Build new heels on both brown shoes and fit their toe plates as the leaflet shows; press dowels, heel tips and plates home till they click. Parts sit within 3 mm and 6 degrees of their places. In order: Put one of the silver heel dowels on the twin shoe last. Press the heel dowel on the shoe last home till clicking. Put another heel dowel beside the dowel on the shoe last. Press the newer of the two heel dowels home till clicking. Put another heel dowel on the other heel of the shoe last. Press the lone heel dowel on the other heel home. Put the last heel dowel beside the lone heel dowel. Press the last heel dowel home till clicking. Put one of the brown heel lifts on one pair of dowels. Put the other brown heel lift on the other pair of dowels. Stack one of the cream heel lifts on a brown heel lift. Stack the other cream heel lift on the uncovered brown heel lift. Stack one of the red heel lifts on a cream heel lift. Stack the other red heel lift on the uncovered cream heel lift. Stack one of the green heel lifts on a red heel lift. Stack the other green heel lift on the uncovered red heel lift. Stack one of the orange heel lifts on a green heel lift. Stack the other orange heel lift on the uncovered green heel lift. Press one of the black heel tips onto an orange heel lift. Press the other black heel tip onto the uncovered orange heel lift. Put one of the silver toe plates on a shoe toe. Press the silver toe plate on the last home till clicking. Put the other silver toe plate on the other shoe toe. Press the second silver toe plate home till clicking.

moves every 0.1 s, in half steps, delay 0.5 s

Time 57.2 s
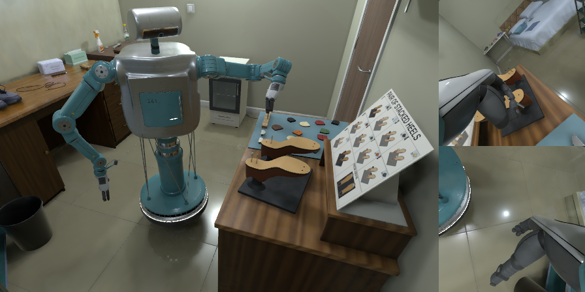C534 R337766527477586546521550416096t515488623i521606624m504606625e321645513 L560631507496599491538510592000t517464606i519447607m507457567e552613598

L500506498
hold
hold
hold
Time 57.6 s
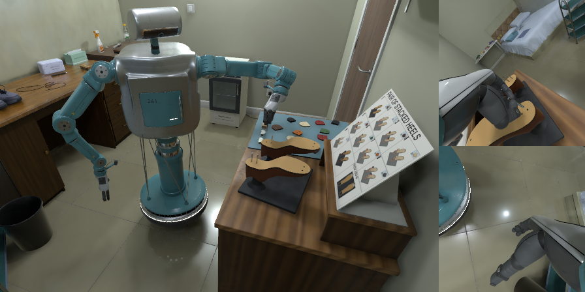C534 R337767527477586546521550416096t515488623i521606624m504606625e321645513 L556638490495600492549510587000t517464606i519447607m507457567e561604583

hold
hold
L501514496
L501528492
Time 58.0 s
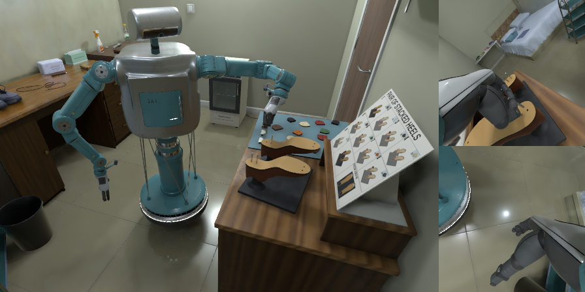C534 R337766527477586546521550416096t515488623i521606624m504606625e321645513 L556639489495599491549511586000t517464606i519447607m507457567e562603582

L502534490
L502532490
L501524492
L501514492
L499508494
L499506494
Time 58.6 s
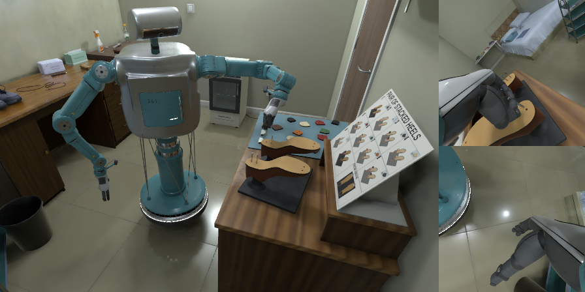C534 R337767527477586546521550416096t515488623i521606624m504606625e321645513 L556642488495599491549511586000t517464606i519447607m507457567e562603582

L500506498
L500506500
hold
hold
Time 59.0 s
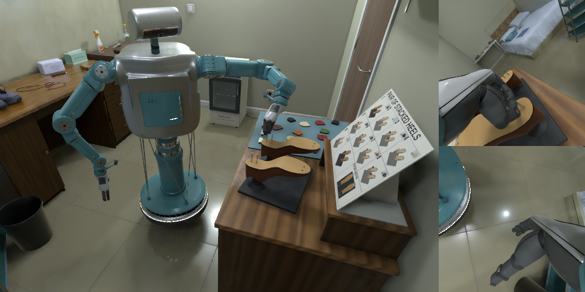C534 R337766527477586546521550416096t515488623i521606624m504606625e321645513 L556647486495599491549511586000t517464606i519447607m507457567e562602580

hold
hold
hold
L500500498t502495498i501504498m500499499
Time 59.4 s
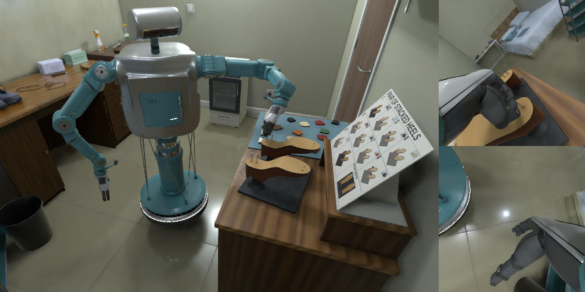C534 R337767527477586546521550416096t515488623i521606624m504606625e321645513 L556648486495599491549511586000t517464606i519447607m507457567e562602580

L498502498t502493497i501506497m500499498
L498506498
L500510500m500499497
hold
L500506500t501495498i501504498m500500499
L500502500t500498499i500502499m500500501
L500500500t500501500i500499500
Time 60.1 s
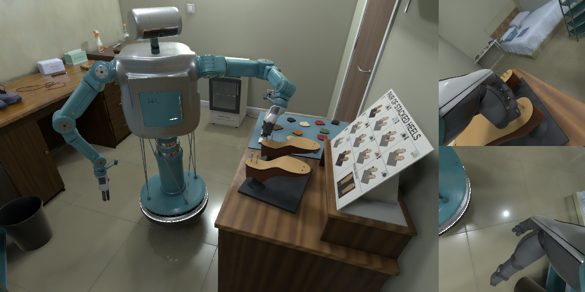C534 R337766527477586546521550416096t515488623i521606624m504606625e321645513 L556648485495599491549511586000t518463606i519448607m507456566e563602579

Lt500502500m500500501
L500496500t500502500i500498500
L498480500502500498500t500503501i499497500e502490498
L500464502t500505500i499493500m500501502
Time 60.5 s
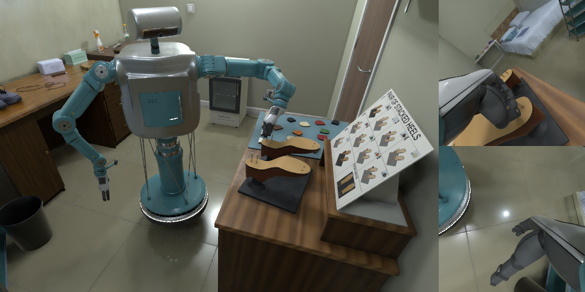C534 R337767527477586546521550416096t515488623i521606624m504606625e321645513 L556649485495599491549511586000t518463606i519448608m507455563e563602579

L505466507t500504500m500501505
L510478514502500498500t500501500m500501506
L511494516t500499500i500498500m500500506
L509504516502500498500m500500502
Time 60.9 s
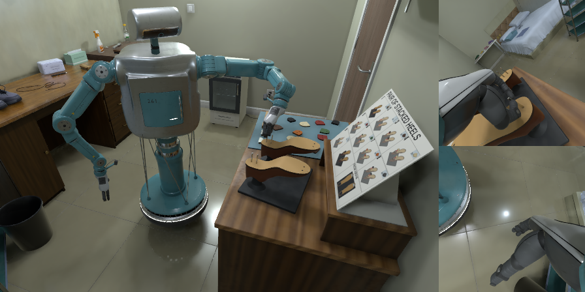C534 R337767527477586546521550416096t515488623i521606624m504606625e321645513 L556649485495599491549510586000t518465606i519446608m507455564e563602579

L506514509502500500500t500499500m499500502
L504522503m499500503
L500528498m500500502
L498532500m500500502
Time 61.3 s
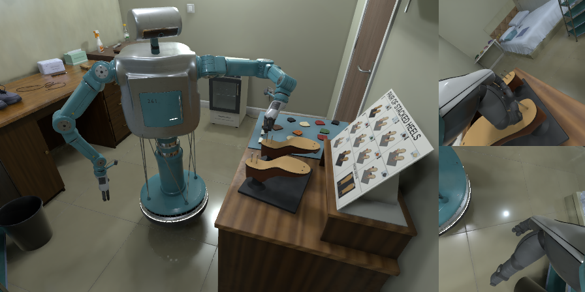C534 R337766527477586546521550416096t515488623i521606624m504606625e321645513 L557643487496600492550509586006t518469606i518440608m507456569e562601580

L500534500
L500536502i499497504
L502530502i498496505
Li498494507
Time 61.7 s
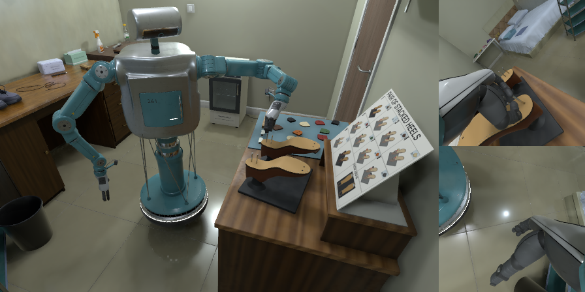C534 R337766527477586546521550416096t515488623i521606624m504606625e321645513 L559645489496600493550508587005t518468606i518439607m506457572e562602581

L505516507i498493508
L506502511i497492509
L506488511i497492509
L503482507i498493507
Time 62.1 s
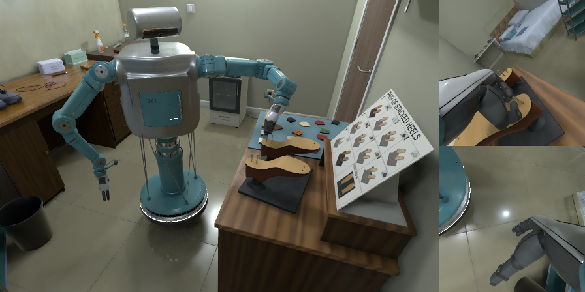C534 R337767527477586546521550416096t515488623i521606624m504606625e321645513 L558648488496600492549509586003t518467606i519442603m506457574e562602581

L500486502
L500492500i500501499
Li501504496
Li501505495
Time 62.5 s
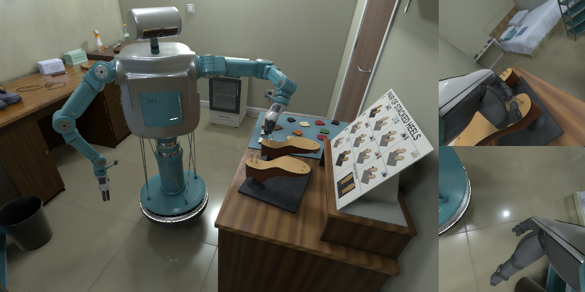C534 R337767527477586546521550416096t515488623i521606624m504606625e321645513 L559647489496600493550509586004t518467606i518440606m506457574e562603581

hold
L500488500
L500468500
L498452500
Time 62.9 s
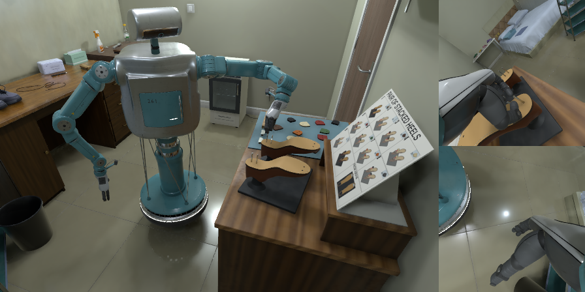C534 R337766527477586546521550416096t515488623i521606624m504606625e321645513 L559644490496600494550508586007t518467606i517434612m506457574e562603582

L498450500
L500464500
L502482500
hold
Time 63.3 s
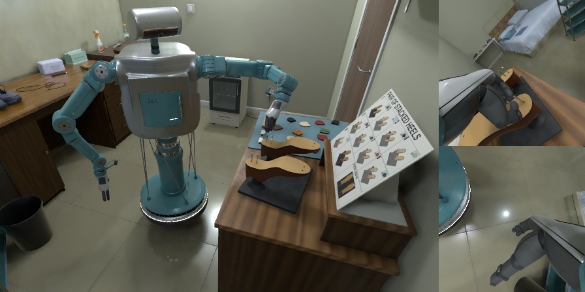C534 R337766527477586546521550416096t515488623i521606624m504606625e321645513 L559643490496600494550507587005t518467606i518438608m506457574e562603582

hold
hold
Lt500501501i500499502m500500501
Lt500507508i499491511m500499510
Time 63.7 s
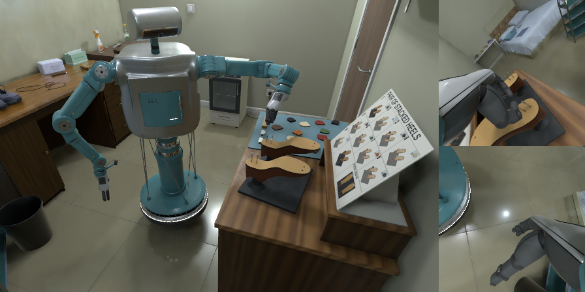C534 R337766527477586546521550416096t515488623i521606624m504606625e321645513 L559634490496600494550507587005t518467606i518438608m506457574e562602580

Lt501523517i499476517m499491531
Lt500537516i502464514m498463547
Lt501534509i504470506m500440539
Lt498524501i505483500m501446520
Lt497511499i505492499m502471503
Lt497506499i504495499m501489500
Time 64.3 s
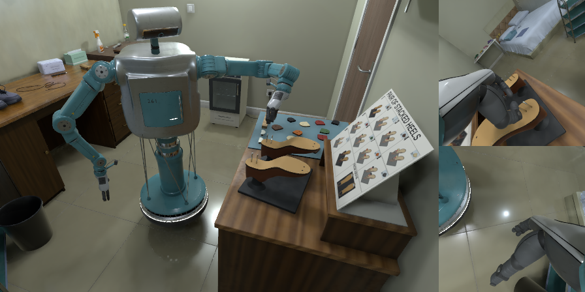C534 R337766527477586546521550416096t515488623i521606624m504606625e321645513 L559634490496600494550507587008t518469608i517436611m506457576e562602580

hold
hold
hold
L522504512500492500500t500495501i500505501m500505500e498498512
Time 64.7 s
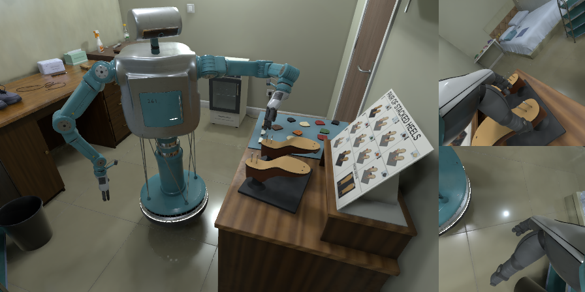C534 R337766527477586546521550416096t515488623i521606624m504606625e321645513 L559634490496600494550507587090t518507624i520399625m505405626e562602580

L552506528500482500500t500493501i500508501m500508500e491508525
L585510546502466500500t500496501i500504501m500503500
L605512558502450502500t500493502i500503501m500504500
L614526564504436503500t500495500i500504500m500504500
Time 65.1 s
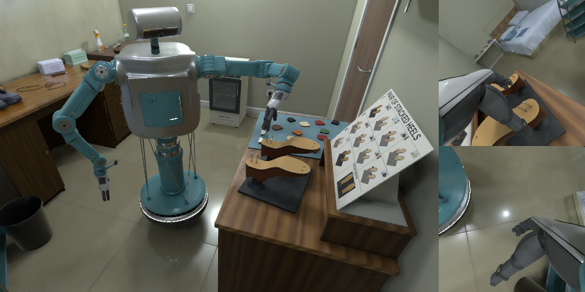C534 R337766527477586546521550416096t515488623i521606624m504606625e321645513 L559634490496600494550507587096t515512623i524394624m506394625e562602580

L613538561504428501500t500492500i500508500m500510500
L609550559504424501500t500491499i500510499m500512500e479516539
L606558556506424501500t500490500i500510500m500512500e484504530
L605568548506426499500t500498500i500501500m500501500
